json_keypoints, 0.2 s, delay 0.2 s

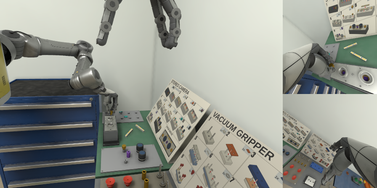R 569 -336 499, 0 0 -100, 100 0 0, 104, tips 9 -10 133, 25 112 135, 7 113 135, -11 113 131. L 532 228 101, 0 0 -100, -76 -65 0, 7, tips 16 -38 134, 26 -63 136, 6 -60 134, -12 -47 60. Base. Camera 516 -672 509, 19 93 -32, 98 -19 4
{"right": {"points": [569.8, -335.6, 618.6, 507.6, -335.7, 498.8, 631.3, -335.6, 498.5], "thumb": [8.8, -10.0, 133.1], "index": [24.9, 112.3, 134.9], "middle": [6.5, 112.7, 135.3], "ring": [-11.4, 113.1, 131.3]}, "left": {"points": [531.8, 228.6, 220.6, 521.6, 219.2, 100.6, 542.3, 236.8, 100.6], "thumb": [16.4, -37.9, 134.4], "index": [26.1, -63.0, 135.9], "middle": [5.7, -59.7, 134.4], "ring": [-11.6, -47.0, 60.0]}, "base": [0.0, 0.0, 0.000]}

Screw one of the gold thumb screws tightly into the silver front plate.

{"right": {"points": [569.7, -335.7, 618.6, 507.4, -335.8, 498.8, 631.1, -335.7, 498.4]}, "left": {"points": [533.5, 227.4, 212.8, 526.1, 221.5, 92.8, 541.5, 234.3, 92.8], "thumb": [18.5, -58.0, 127.2], "index": [23.3, -49.9, 131.9], "middle": [5.7, -52.0, 130.8], "ring": [-11.6, -47.1, 60.0]}}
